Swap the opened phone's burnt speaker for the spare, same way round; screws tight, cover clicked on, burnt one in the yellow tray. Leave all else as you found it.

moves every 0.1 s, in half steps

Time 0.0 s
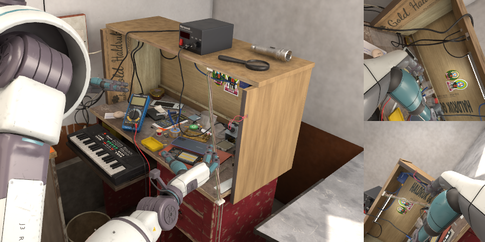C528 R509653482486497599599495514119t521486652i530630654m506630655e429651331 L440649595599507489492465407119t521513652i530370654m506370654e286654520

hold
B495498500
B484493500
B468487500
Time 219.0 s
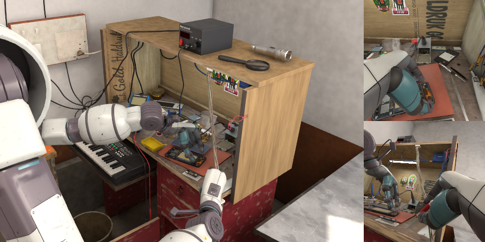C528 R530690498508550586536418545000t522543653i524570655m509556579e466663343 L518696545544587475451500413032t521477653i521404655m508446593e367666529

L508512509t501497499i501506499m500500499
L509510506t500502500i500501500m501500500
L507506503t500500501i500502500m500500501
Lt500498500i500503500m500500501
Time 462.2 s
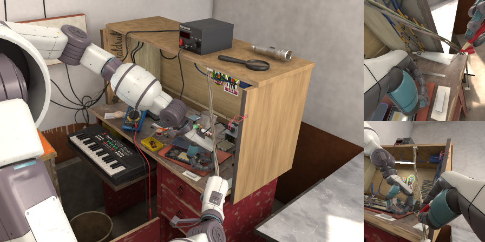C528 R531691490508550586536418545000t522543653i525570655m509556579e464661338 L524707532500599488400501506000t524451633i528433635m509445585e402597571

L500494500
L499488498503500501500
L499488498513504498500
L498496494525506498500
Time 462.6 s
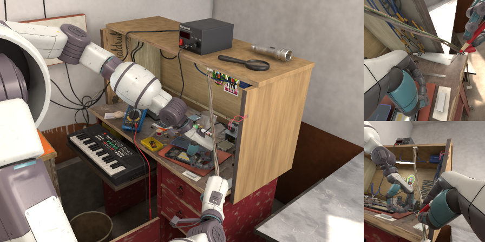C528 R531691490508550586536418545000t522543653i525570655m509556579e464661338 L524705532501600494400501507000t524451633i528433635m509445585e402597571

L498498494534508497500
L500498493536508496500
L501496494536508496500
L498500494534506497500e511508491
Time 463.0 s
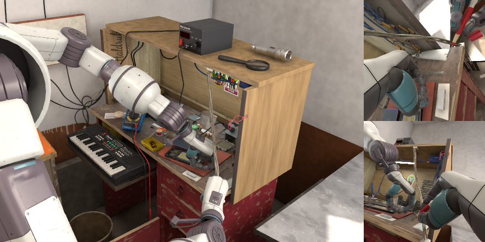C528 R531691490508550586536418545000t522543653i525570655m509556579e464661338 L524704532504598518401501513000t524451633i528433635m509445585e402599570

L499498496533506495500
L498500494534508497500
L498502494536508496500
L500500493533508495500
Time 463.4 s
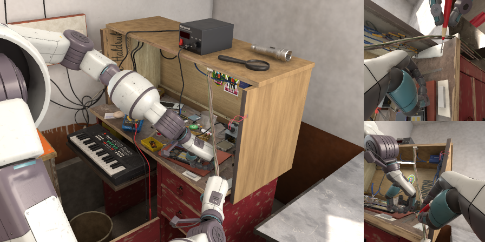C528 R531691490508550586536418545000t522543653i525570655m509556579e464661338 L524704532508591540402501518000t524451633i528433635m509445585e405601568

L499500496521504499500
Lm500500499
L500500500503500501500
Lm499500500
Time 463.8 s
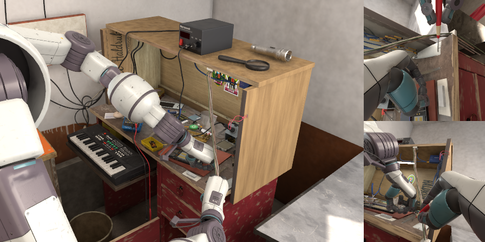C528 R531691490508550586536418545000t522543653i525570655m509556579e464661338 L524703532509588546402500520000t524451633i528433635m509445584e406602567

L500500500m500500501
L500498500502500499500
L499502498514504496500e505502497
L497504495528508491500
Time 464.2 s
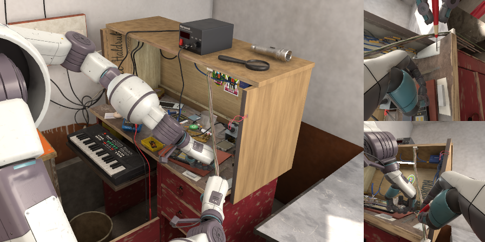C528 R531691490508550586536418545000t522543653i525570655m509556579e464661338 L524704532512585551402501522000t524451633i528433635m509445585e406602567

L498506494534510490500
L498504494536512489500
L498504497537512488500
L495506496538510489500m500500499e514518484
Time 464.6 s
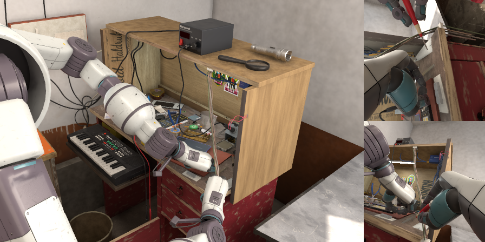C528 R531691490508550586536418545000t522543653i525570655m509556579e464661338 L524704532523569569405502530000t524451633i528433635m509445585e407606564

L497506495538510489500t501497499i501503499m500500498
L499504496536510489500i501503498m500500497
L498508497536510489500t501496498i501504498m500500497
L496506498534510490500t500497498i500503498m500499497e514516481
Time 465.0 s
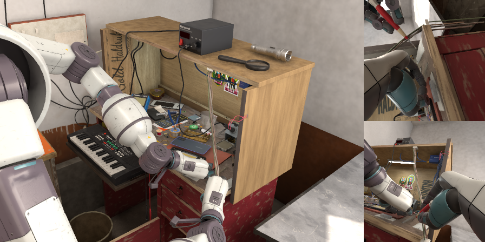C528 R531691490508550586536418545000t522543653i525570655m509556579e464661337 L524704531533547582407501537000t524451633i528434635m509445582e410610561

L498506497524508494500
L500502500514504496500
L500506500
L499506498t500498499i500502499m500501501
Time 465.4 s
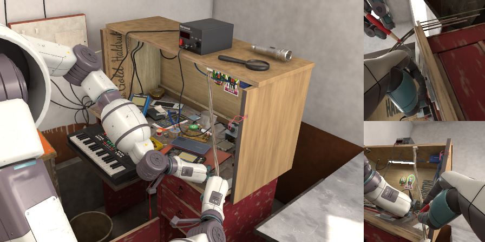C528 R531691490508550586536418545000t522543653i525570655m509556579e464661338 L524704531537539584408500540000t524451633i528434635m509444580e412612559

L500502500m500501503
Lm500501504
hold
Rt503509498
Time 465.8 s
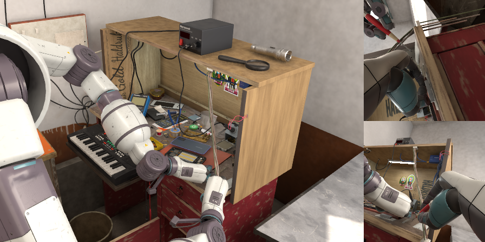C528 R531691490508550586536418545000t522543653i525570655m509556579e464661338 L524704531537539584408500540000t524451633i528434635m509446584e412612558

Lt500499500i500500499m500500503
Lt500501500i500499500m500501504
Lt500503500i500497500m500501504
Lt500506500i499495500m500501504
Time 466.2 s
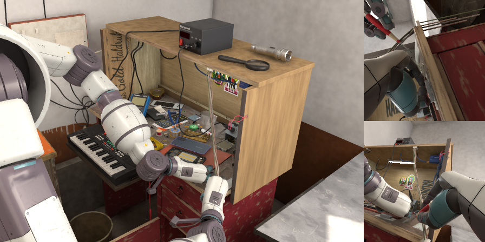C528 R531691490508550586536418545000t523543653i525570655m509556579e464661338 L524704531537539584408500540000t524453633i528431635m509447588e412612559

Lt500504500m499499504
hold
Lm500499502
hold
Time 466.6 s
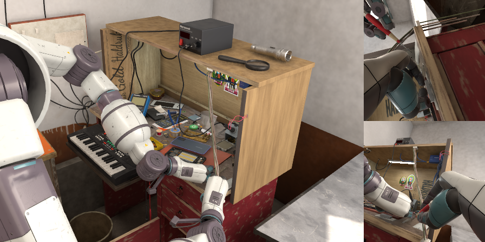C528 R531691490508550586536418545000t523543653i525570655m509556579e464661338 L524704531537539584408500540000t524456633i527428635m509446592e412612559

Lm500500501
hold
hold
hold
